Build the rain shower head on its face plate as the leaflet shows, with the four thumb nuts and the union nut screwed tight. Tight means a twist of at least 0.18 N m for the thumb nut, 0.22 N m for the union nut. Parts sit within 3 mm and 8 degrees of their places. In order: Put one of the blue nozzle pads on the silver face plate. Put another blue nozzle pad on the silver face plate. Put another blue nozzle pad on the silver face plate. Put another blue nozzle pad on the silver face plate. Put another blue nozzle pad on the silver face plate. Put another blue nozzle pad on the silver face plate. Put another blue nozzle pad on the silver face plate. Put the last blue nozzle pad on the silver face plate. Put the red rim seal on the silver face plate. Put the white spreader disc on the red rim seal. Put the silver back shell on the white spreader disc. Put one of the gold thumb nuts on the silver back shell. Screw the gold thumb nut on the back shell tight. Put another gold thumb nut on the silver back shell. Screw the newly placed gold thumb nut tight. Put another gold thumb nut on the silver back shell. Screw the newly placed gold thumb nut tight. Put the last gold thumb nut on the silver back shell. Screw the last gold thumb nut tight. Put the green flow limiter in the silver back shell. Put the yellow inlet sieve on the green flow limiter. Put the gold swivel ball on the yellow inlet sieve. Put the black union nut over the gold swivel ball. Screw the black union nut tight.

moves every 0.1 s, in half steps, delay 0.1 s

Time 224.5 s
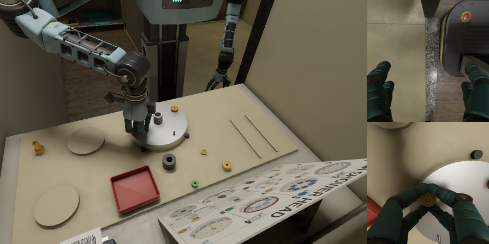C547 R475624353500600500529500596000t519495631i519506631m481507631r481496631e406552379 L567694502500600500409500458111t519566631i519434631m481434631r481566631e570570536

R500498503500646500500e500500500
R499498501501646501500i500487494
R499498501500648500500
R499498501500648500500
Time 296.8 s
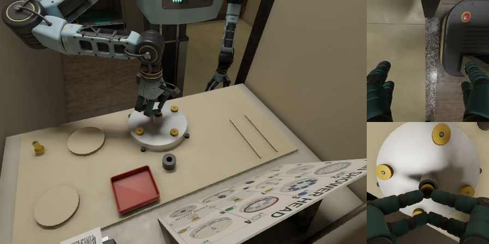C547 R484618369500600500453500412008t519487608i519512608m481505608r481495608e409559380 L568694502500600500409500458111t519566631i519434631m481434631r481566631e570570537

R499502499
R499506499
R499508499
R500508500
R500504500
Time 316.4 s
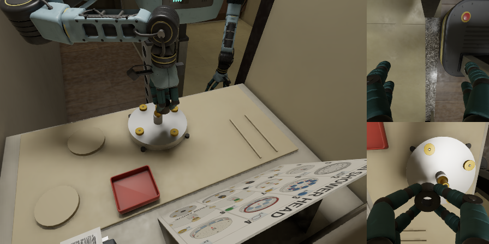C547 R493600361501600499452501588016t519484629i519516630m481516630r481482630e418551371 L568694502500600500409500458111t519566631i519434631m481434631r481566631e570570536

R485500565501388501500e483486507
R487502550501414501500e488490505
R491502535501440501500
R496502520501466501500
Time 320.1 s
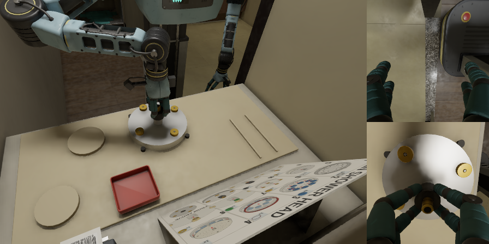C547 R489615367501600500481500598016t519484630i519516630m481516630r481483630e413555375 L568694502500600500409500458111t519566631i519434631m481434631r481566631e570571537

R500502500501648499500i502482492m502483493r502520491
R500502500501648499500i502482492m502483493r502520491
R500502500501648499500i502482492m502483493r502520491
R500502500501648499500i502482492m502483493r502520491
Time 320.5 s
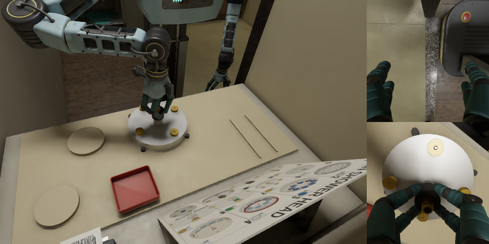C547 R489615367500600499564500577016t519484630i519516630m481516630r481483630e413557376 L568694502500600500409500458111t519566631i519434631m481434631r481566631e570570536

R500502500501648499500i502482492m502483493r502520491
R500502500501648499500i502482492m502483493r502520491
R499502501500648500500i502482492m502483493r502520491e500508503
R499502501500648500500i502482492m502483493r502520491
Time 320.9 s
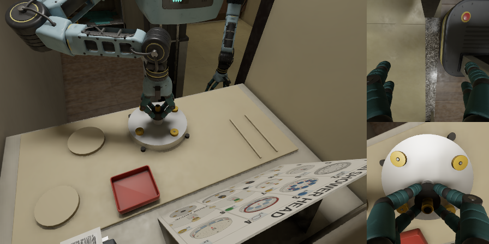C547 R489615367500600500600500499016t519484630i519516630m481516630r481483630e413559377 L568694502500600500409500458111t519566631i519434631m481434631r481566631e570570536

R499502501501648499500i502482492m502483493r502520491
R499502501501648499500i502482492m502483493r502520491
R499502501501648499500i502482492m502483493r502520491
R499502501500648500500i502482492m502483493r502520491
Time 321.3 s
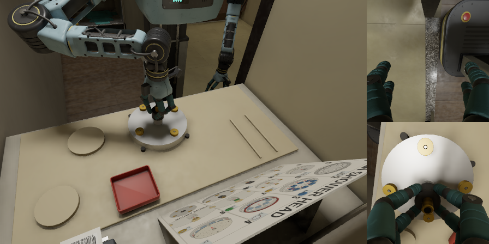C547 R489615367500600500563500422016t519484630i519516630m481516630r481483630e413561378 L568694502500600500409500458111t519566631i519434631m481434631r481566631e570570536

R499502501500648500500i502481492m502483493r502519491
R499502501500648500500i502482492m502483493r502519491
R499502501500648500500i502482492m502483493r502520491e500512506
R499502501500648500500i502482492m502483493r502519491
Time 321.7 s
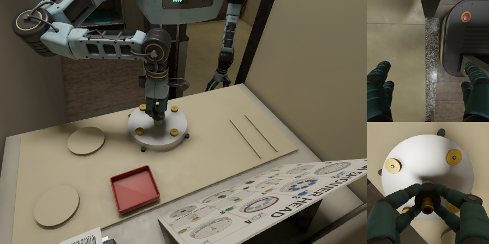C547 R489615367500600500480500402016t519484630i519516630m481516630r481483630e413564379 L568694502500600500409500458111t519566631i519434631m481434631r481566631e570570536

R499502501500646500500i502481492m502483493r502519491
R499502501500638500500i502482492m502483493r502519491
R499502501500598500500t499510496i502482492m502483493r502519491
R499502501500552500500i502482492m502483493r502519491
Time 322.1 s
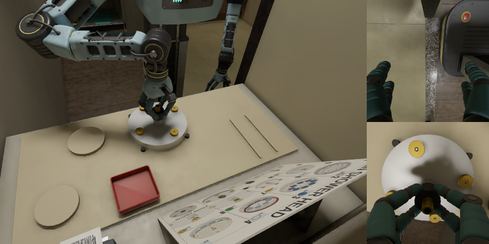C547 R489615367500600500412500452016t519484630i519516630m481516630r481483630e414566380 L568694502500600500409500458111t519566631i519434631m481434631r481566631e570571537

Ri502482492m502483493r502519491
Ri502482492m502483493r502519492
Ri502482492m502483493r502519492
Rt499507498i502486495m502487495r502515494
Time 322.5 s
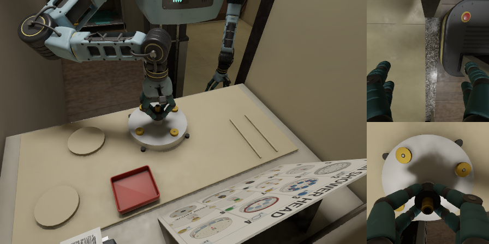C547 R489615367500600500404500473016t519484630i519516630m481516630r481483630e414567381 L568694502500600500409500458111t519566631i519434631m481434631r481566631e570571537

R500500500t500502499i501495498m501496498r501505498
R500500500500492500500t500499500i500501500m500501500r500499500
R500500500500452500500t500497500i500503500m500503500r500497500
R500500500500404500500t500496500i500504500m500504500r500496500
R500500500500370500500
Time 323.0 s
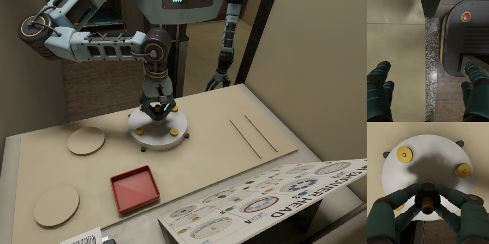C547 R489615367500600500406500466021t519482630i519519630m481518630r481480630e414567380 L568694502500600500409500458111t519566631i519434631m481434631r481566631e570571537

R499500501500358500500
R499498501500354500500i500502500e495478490
R499498501500354500500t499498501m500502501r500499501
R500498500500354500500
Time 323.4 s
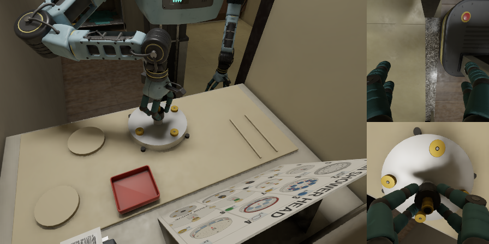C547 R488616367500600500460500408026t519479630i519522630m481521630r481478630e413564379 L568694502500600500409500458111t519566631i519434631m481434631r481566631e570571537

R500500500500354500500t499498501i500502501m500502501
R501500501500354500500r500499500
R500500500500354500500t500499500m500501500r500499500
R499500501500352500500t500499500m500501500
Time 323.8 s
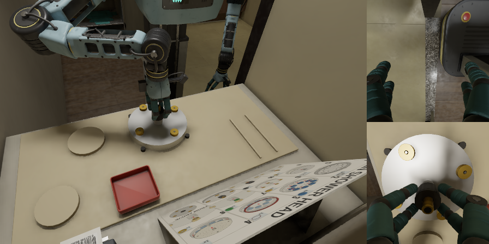C547 R489615367500600500545500411031t518477631i519524631m481523631r481477631e413562378 L568694502500600500409500458111t519566631i519434631m481434631r481566631e570571537

R500500500500352500500e498482493
R500500500500354500500
R500498500499354501500
R499498501499354501500
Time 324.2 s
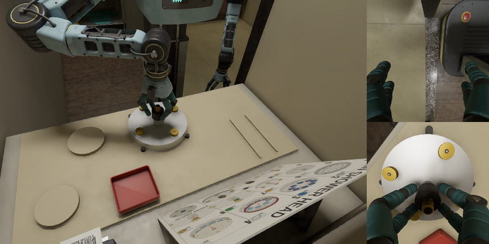C547 R489616367500600500598500479032t518476631i519524631m481524631r481476631e413559377 L568694502500600500409500458111t519566631i519434631m481434631r481566631e570570536

R499498501499354501500
R500500500500354500500
R501500501500354500500
R501500501500354500500
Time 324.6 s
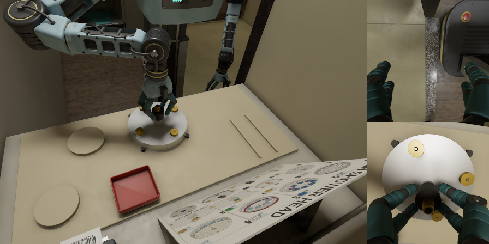C547 R488615367500600500579500562032t518476631i519524631m481524631r481476631e413557376 L568694502500600500409500458111t519566631i519434631m481434631r481566631e570570536

R499500501499354501500
R499500501499354501500e500484494
R499500501499352501500
R500498500500352500500
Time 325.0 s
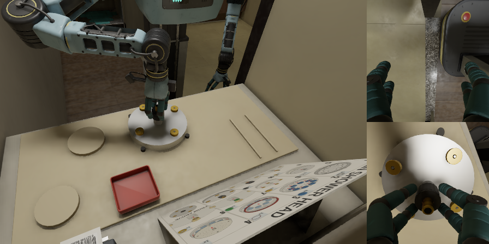C547 R489616367500600500502500600032t518476631i519524631m481524631r481476631e413556375 L568694502500600500409500458111t519566631i519434631m481434631r481566631e570570536

R500498500500354500500t500503500i500497499m500497500r500503500
R500498500500354500500t500504499i500493498m500494499r500505499
R500500500500362500500t500504500i500495499m500496500r500503500
R499502501500402500500t500504500i500496500m500496500r500509500
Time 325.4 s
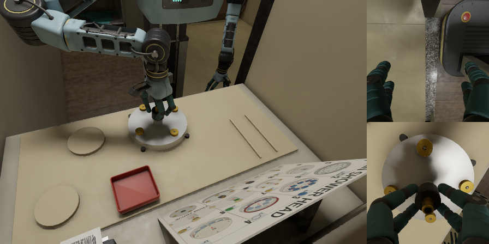C547 R489615367500600500424500565027t518478631i519522631m481522631r481478630e413554375 L568694502500600500409500458111t519566631i519434631m481434631r481566631e570570536

R499502501499458499500t500498501i500502501m500502501r500503501
R500500500499534499500t500502499i500496499m500496499r500503499
R499500501500592500500t500507498i500487496m500487496r500510496
R500500500500630500500i500488496m500488496
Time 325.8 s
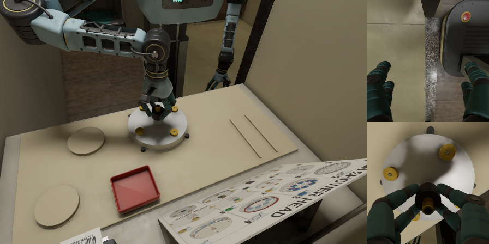C547 R489616367500600500406500535024t518480631i519520631m481520631r481481631e413553375 L568694502500600500409500458111t519566631i519434631m481434631r481566631e570570536

R500500500500644500500t500508497i500487495m500488495r500512495e501508501
R500500500500646500500t500509497i500486495m500486495r500514494
R500500500500646500500t500510496i500484493m500484493r500516493
R499500501501646499500t500511496i500482493m500482493r500518493
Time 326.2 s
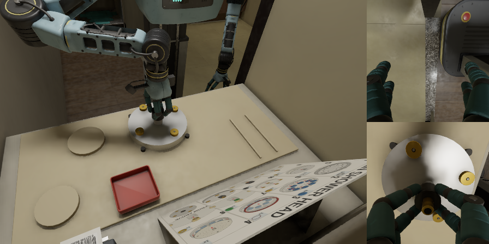C547 R489616367500600500461500592019t519482630i519518630m481517630r481483630e413555375 L568694502500600500409500458111t519566631i519434631m481434631r481566631e570570536

R499500501501648499500i500481492m500481492r500518492
R499498501501648499500e500506503
R499498501500646500500r500518492
R499498501500646500500
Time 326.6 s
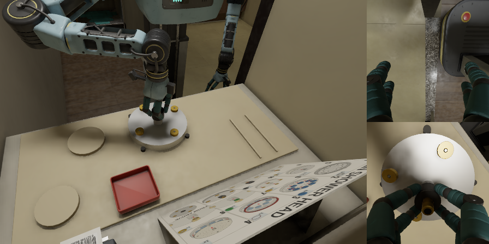C547 R489616367500600500546500589018t519483630i519517630m481517630r481483630e413557376 L568694502500600500409500458111t519566631i519434631m481434631r481566631e570570536

R499498501500646500500
R499498501501646499500
R499498501501646499500
R499498501501648499500
